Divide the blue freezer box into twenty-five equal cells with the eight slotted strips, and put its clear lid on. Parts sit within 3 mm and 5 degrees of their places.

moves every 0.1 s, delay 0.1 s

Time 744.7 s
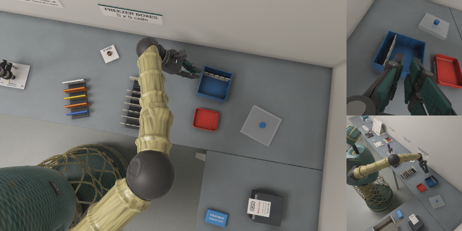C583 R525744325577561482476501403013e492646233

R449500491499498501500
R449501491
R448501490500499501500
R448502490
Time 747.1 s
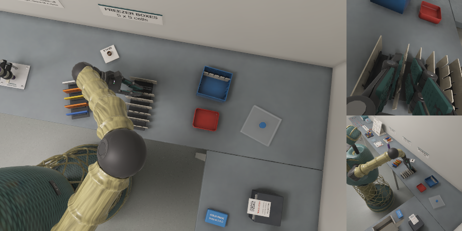C583 R466759310577562486483499401017e475643246

hold
R500500500500500500483
R500500500
hold
hold
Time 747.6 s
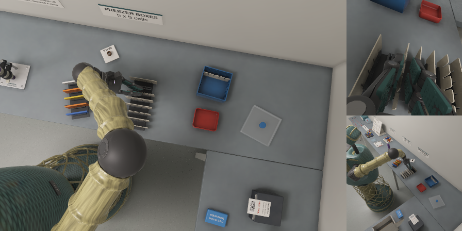C583 R466759310577562486483499401005e476644246

hold
hold
R500492500
R500482500
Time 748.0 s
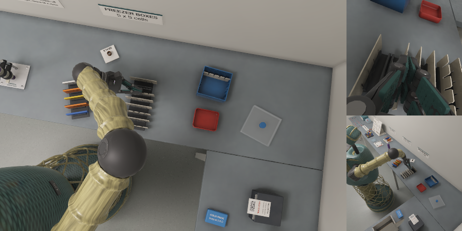C583 R466759310577562486483499401001e476644246

R499469500
R502462500
R513463502
R525471505500501501500
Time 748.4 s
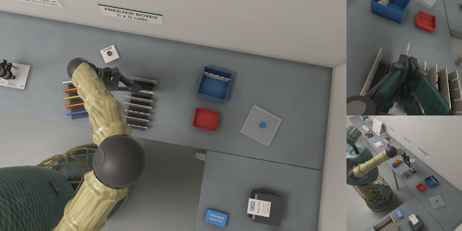C583 R466745310577562487483500401001e476636241

R540484508500502501500
R550495510500502501500
R553500510501502501500
R553500510501502501500
